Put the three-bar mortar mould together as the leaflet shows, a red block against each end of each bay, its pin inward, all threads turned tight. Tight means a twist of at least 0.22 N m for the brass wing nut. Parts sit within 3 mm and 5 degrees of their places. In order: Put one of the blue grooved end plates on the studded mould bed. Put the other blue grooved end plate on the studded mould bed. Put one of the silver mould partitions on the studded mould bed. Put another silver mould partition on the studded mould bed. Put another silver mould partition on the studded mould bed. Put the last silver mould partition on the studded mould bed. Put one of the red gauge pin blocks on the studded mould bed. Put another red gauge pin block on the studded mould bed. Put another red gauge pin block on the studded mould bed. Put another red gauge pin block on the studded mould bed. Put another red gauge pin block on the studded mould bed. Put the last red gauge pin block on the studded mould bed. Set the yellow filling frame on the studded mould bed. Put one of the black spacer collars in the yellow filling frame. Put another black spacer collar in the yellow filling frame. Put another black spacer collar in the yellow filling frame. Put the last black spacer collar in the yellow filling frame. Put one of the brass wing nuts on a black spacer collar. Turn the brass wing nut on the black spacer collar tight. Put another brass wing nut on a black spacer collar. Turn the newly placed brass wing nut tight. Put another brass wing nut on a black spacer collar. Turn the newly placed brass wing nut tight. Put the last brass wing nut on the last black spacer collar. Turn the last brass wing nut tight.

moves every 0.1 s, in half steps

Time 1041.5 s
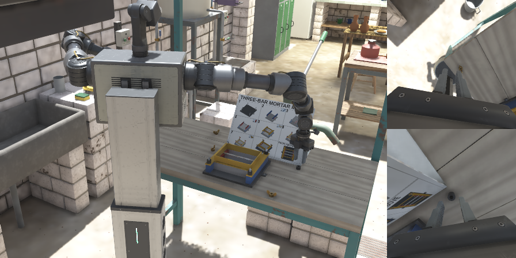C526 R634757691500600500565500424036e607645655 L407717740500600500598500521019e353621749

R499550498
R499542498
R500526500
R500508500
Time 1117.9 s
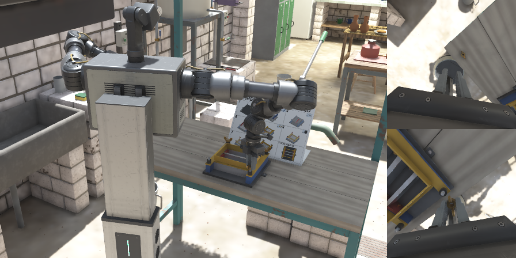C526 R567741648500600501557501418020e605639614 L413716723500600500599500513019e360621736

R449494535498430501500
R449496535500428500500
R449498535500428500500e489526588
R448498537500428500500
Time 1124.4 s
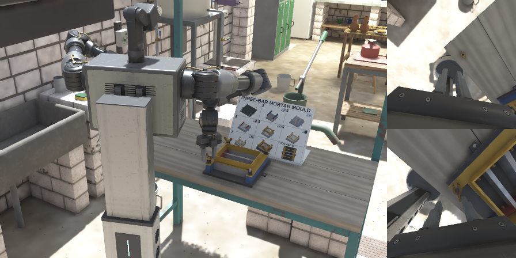C526 R519744672500600500586500550046e574652689 L413716723500600500599500513019e360621736

R448500485500470500500e427508558
R447500517500468500500e436504547
R460500542500468500500
R483500552500470500500
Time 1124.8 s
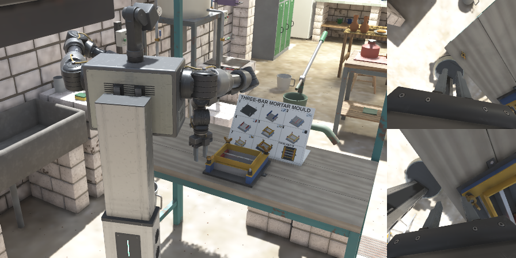C526 R510744674500600500575500567045e562652698 L412717723500600500599500513019e360621736

R516500550500470500500
R544500531500468500500
R564500507501468502500
R567500479500470500500
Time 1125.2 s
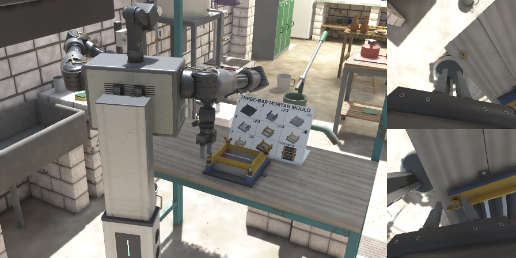C526 R517744681500600500558500582045e572649691 L412717723500600500599500513019e360621736

R558500455500470500500
R530502442500468500500
R498500442500468500500
R470500459500470500500e456518537
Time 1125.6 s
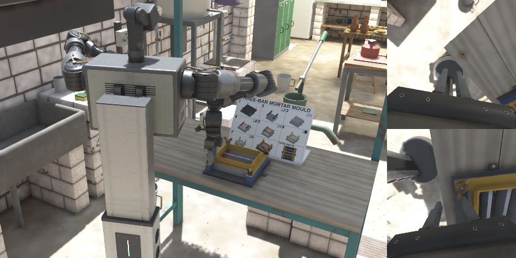C526 R524744670500600500535500594046e579652684 L413716723500600500599500513019e360621736

R447500481499470498500e427520566
R442500508499470498500e425514565
R451500532500468500500e448498546
R480500547500468500500e491488513
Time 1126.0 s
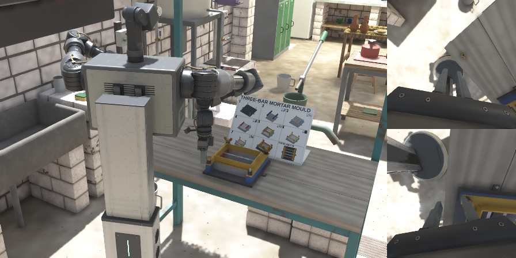C526 R513744673500600500513500599045e566654695 L412717723500600500599500513019e360621736

R516500551500468500500e534478482
R547500543501470502500e565478451
R569500524501470502500e583488425
R572500497500470500500
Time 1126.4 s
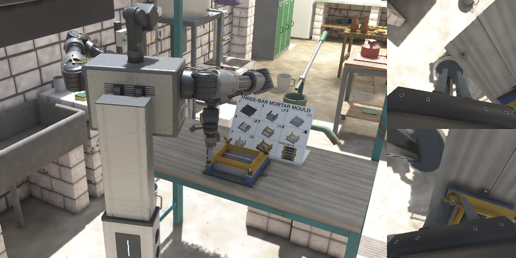C526 R523744679500600500491500600045e577650687 L413717723500600500599500513019e360621736

R562500470500468500500
R533500454500468500500
R500500446500470500500
R471502454499470498500e468518536
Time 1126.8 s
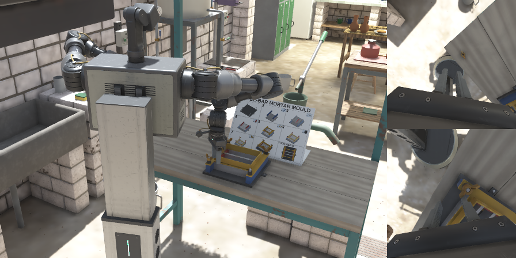C526 R528745670500600500469500595045e585651677 L413716723500600500599500513019e360621736

R449502475499468498500e436518570
R445500503500468500500e431508571
R454498527500470500500e448500552
R478498550500470500500e483488521
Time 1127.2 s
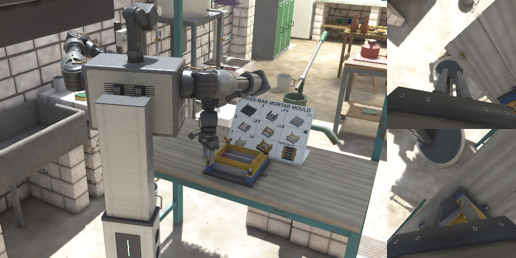C526 R520745671501600500450500587045e574653689 L412717723500600500599500513019e360621736

R508500560500468500500e520480490
R538502556501468502500
R561500541501470502500
R546502523500470500500e545494454
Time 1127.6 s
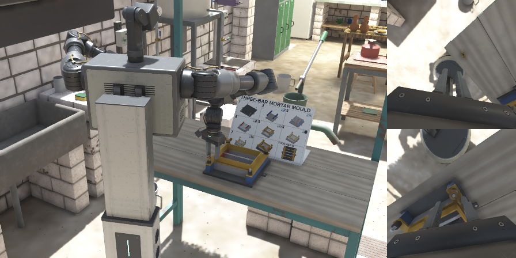C526 R525745681500600500432500573046e581649683 L412717723500600500599500513019e360621736

R496504501500468500500
R462508490500468500500
R462508492502468499500
R478510496502476499500
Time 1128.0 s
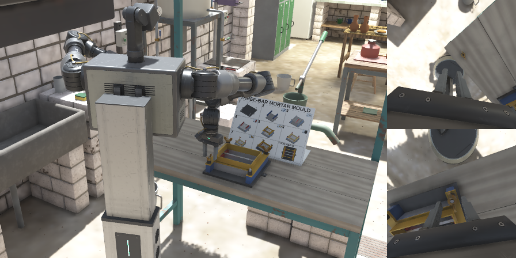C526 R522746681500600500417500556045e578653685 L412717723500600500599500513019e360621736

R493510498
R502508499500498500500
hold
hold
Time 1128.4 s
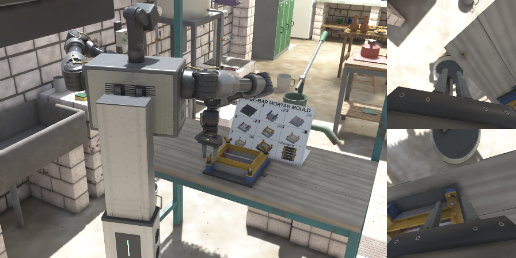C526 R522748681500600500414500551045e577654685 L413716723500600500599500513019e360621736

hold
hold
hold
R502500499500500500495
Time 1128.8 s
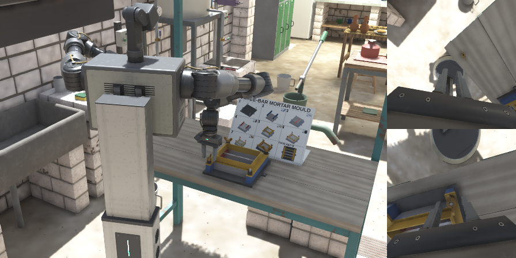C526 R521748681500600500414500552045e577654685 L412717723500600500599500513019e360621736

hold
hold
R498500501500500500495
R498500499500500500495
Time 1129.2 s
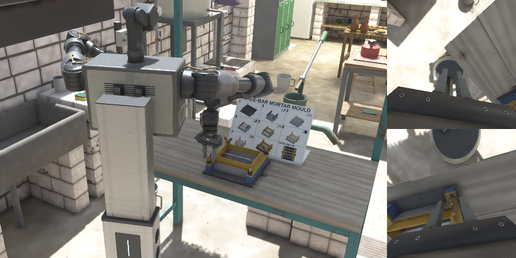C526 R521748681500600500414500552035e577654685 L412717723500600500599500513019e360621736

R499500498500500500495
R500500500500500500495
R500500500500500500495
R500500500500500500495
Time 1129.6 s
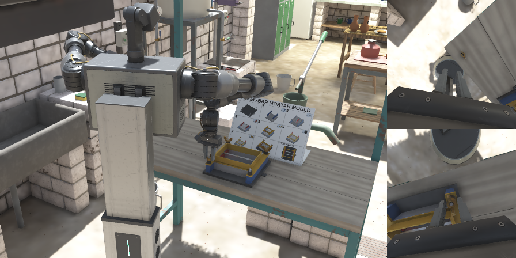C526 R521748681500600500414500552025e577654685 L413717723500600500599500513019e360621736

R500500500500500500495
R500500500500500500495
R500498500500500500495
hold
hold
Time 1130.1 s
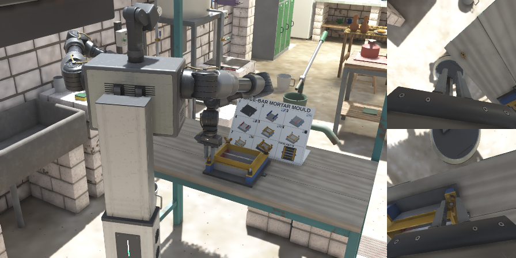C526 R521748681500600500414500552021e577654685 L413717723500600500599500513019e360621736

R500498500500522500495
R500498500500560500500
R500498500500590500500
R500498500500600500500e499496502
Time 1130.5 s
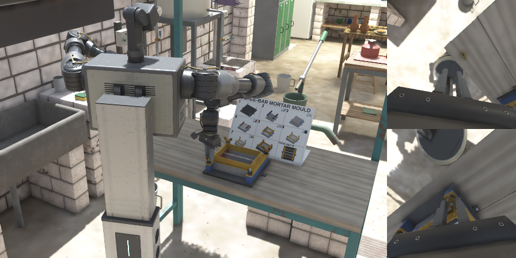C526 R521748681500600500446500584021e577655685 L413716723500600500599500513019e360621736

R500498500500600500500
R498498501500600500500
R498498501500600500500
R498498501500602500500
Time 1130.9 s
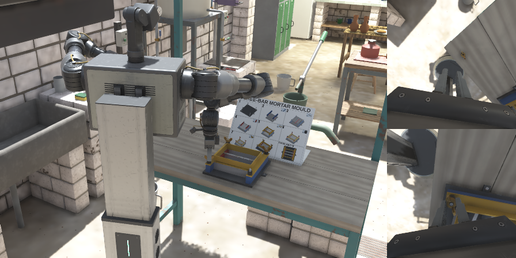C526 R521748681500600500516500599021e577655685 L413716723500600500599500513019e360621736

R499498502500602500500e499496502
R501500502500602500500
R501500502502592499505
R501500502502578499500
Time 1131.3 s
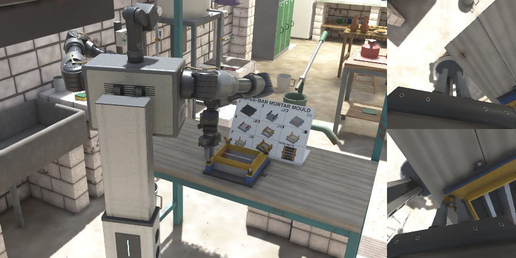C526 R521748681500600500574500567021e577655685 L412717723500600500599500513019e360621736

R501500502500566500500
R502500501500564500500e497494503
R501500502500550500500
R501500502500528500500
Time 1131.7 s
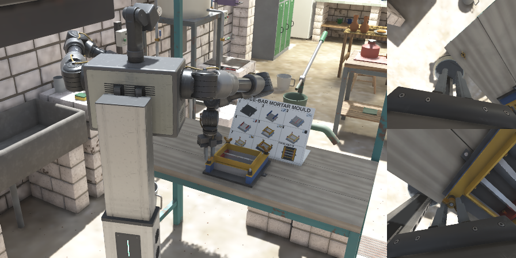C526 R521748681500600500593500536021e577654685 L412716723500600500599500513019e360621736

hold
hold
R501500502500506500515
hold
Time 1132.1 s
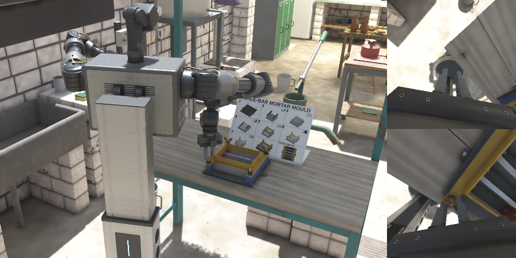C526 R521748681500600500594500533029e577654685 L412717723500600500599500513019e360621736

hold
hold
R499496498
R501476498
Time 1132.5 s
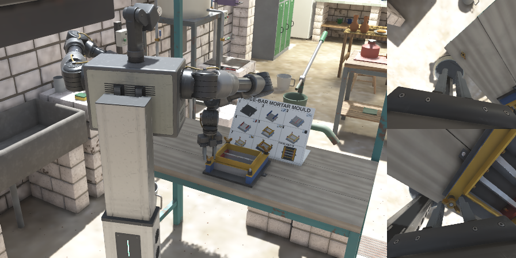C526 R521747681500600500595500532036e577654685 L413717723500600500599500513019e360621736

R498452501
R489430511e482430534
R476422525499502498500e467410553
R455438548499506498500e444426559
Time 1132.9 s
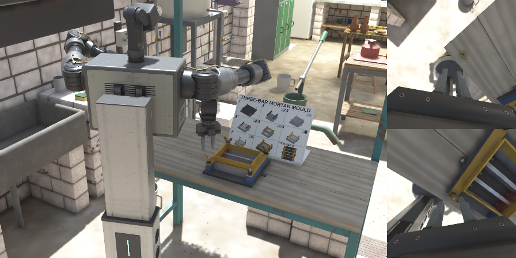C526 R519735683500600501595500532036e574641691 L413716723500600500599500513019e360621736

R436462568500508500500e431454557
R426482579498508501500
R425492581498510501500
R424500579500510500500
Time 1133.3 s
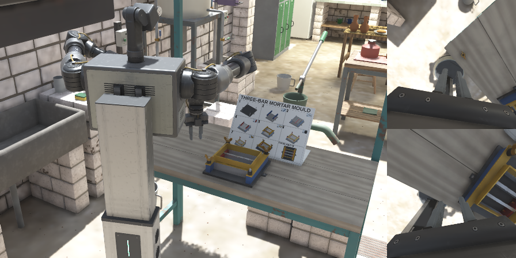C526 R503729701500600499597500525036e559634703 L412717723500600500599500513019e360621736

R424504579502510499500
R424508579500508500500
R424512579501508502500
R426516579502510501500e419508529
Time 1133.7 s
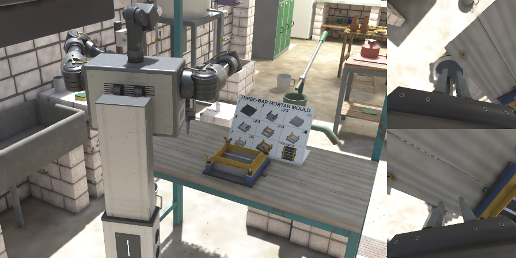C526 R487731717500600499598500518036e543636710 L412717723500600500599500513019e360621736

R426518579502510499500
R428522578502510499500
R426526579501508502500
R431532573501508502500
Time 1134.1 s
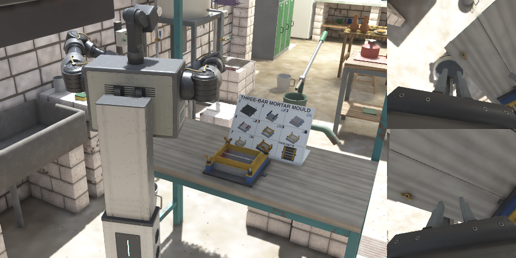C526 R473736732500600499599500512036e525639715 L412716723500600500599500513019e360621736

R439536565502508499500
R457538547502506499500
R471538531502504499500
R488524516
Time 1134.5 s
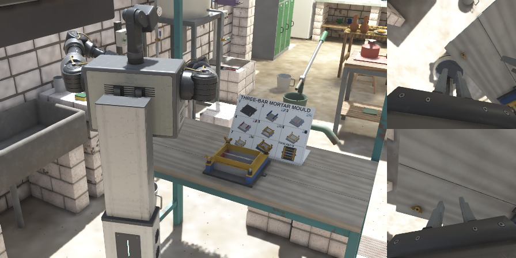C526 R463743742500600499600500508036e510646715 L412717723500600500599500513019e360621736

hold
hold
R502500499
hold
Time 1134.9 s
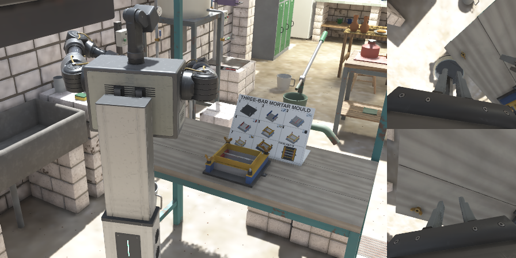C526 R463744743500600500600500507036e509646715 L413717723500600500599500513019e360621736

B498500505
B493500518
B486500536
R495498495 L494498493 B481499551
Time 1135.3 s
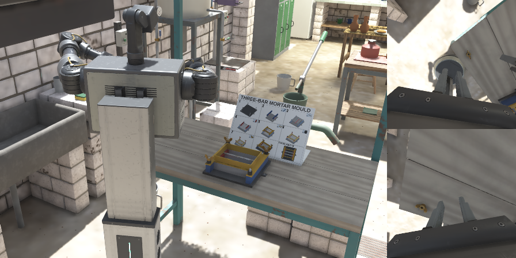C526 R453745741500600500599500515036e503646716 L405717717500600500598501521019e353621728

R492496492 B478499559
B477499560
B478499554
B483499543
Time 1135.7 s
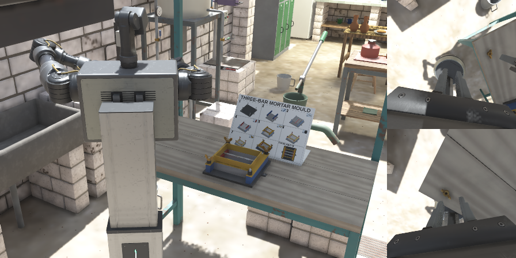C526 R429744730501600500595499532036e483647715 L385717697500600501593500538019e333621700

B490500525
L506500507
R504502507
R504502505
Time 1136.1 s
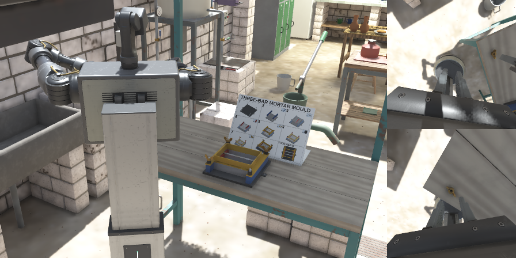C526 R427745728500600500594500534036e478646714 L384717695500600500592500540019e330621693

hold
hold
hold
hold
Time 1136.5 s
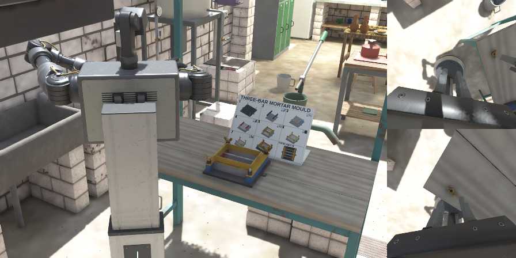C526 R427744728500600500594500534036e478646714 L383716695500600500592500540019e330621693

hold
hold
hold
R499506498500486500500
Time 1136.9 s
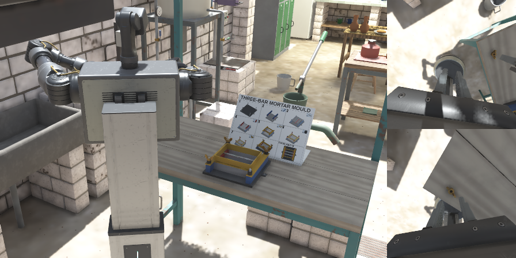C526 R427745728500600500594500535036e478646714 L384717695500600500592500540019e329621693

R499512498500474500500
R500516500500468500500
R501516502500468500500
R501516502500468500500
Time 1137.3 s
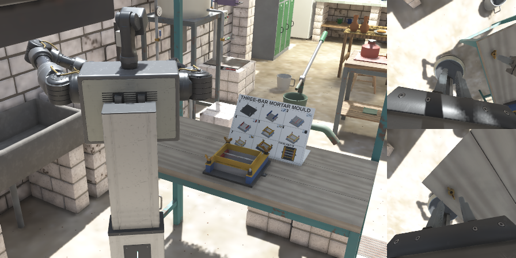C526 R427748728500600500583500556036e477647713 L384716695500600500592500540019e329621693

R500516500500468500500
R499516498500468500500
R499516498500470500500
R500510500500480500500
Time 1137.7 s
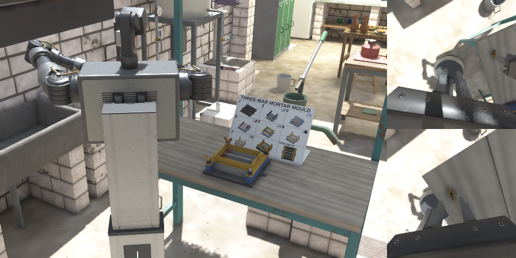C526 R426751728501600500569500573036e475648713 L384716695500600500592500540019e329621693

hold
hold
hold
R499514498
R499532498
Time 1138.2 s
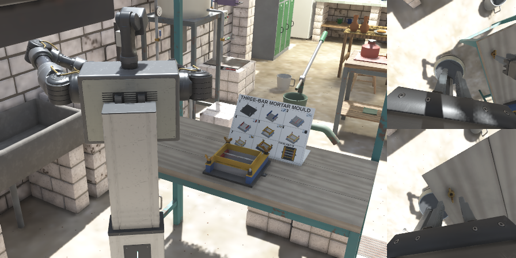C526 R426752728500600500568500573036e475649712 L384716695500600500592500540019e329621693

R499548498
R501554502
R500552500
R500542500e494544485
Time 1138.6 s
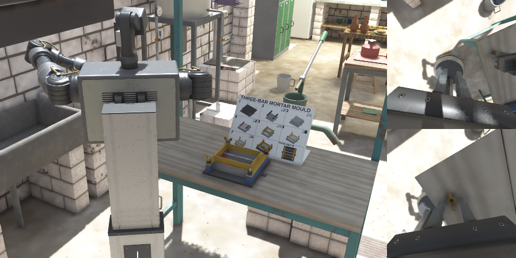C526 R426762728500600500568500573036e472657709 L384716695500600500592500540019e330621693

R500524500
R501510498
hold
hold
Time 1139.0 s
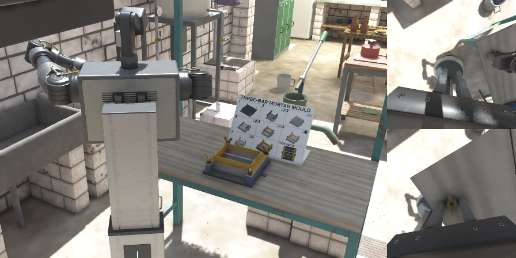C526 R426766728500600500568500573036e472661708 L384716695500600500592500540019e329621693

hold
R500498500500500500464
hold
R500500500
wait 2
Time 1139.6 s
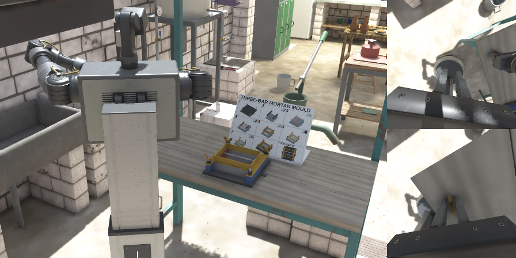C526 R426766728501600500568500573020e472661708 L384716695500600500592500540019e329621693

hold
R500492500
R500476500
R501454502
R502436499
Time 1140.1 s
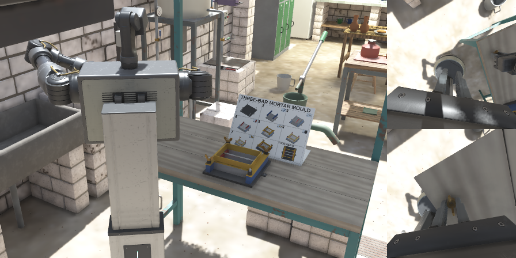C526 R426761728500600500568500573020e473657710 L383717695500600500592500540019e329621693

R514430492500508500500
R538436479500520500500
R558450471498530501500
R571466466498536501500
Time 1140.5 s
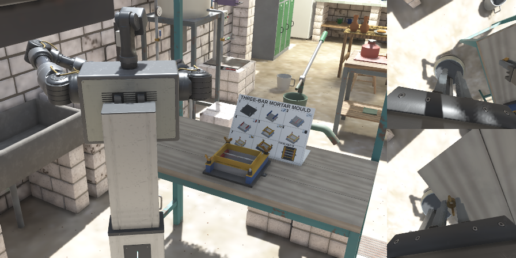C526 R431749725500600501575499567020e485648715 L383717695500600500592500540019e329621693

R575478463498538501500
R572484461500538500500
R572486461500540500500
R574488461498538499500
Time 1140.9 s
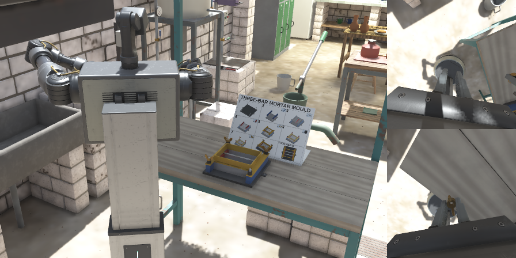C526 R448744717500600501592500540020e503648718 L384716695500600500592500540019e329621693

R572490461498538499500
R574490461499538498500e570496497
R572492461500538500500e571494495
R573490463500538500500
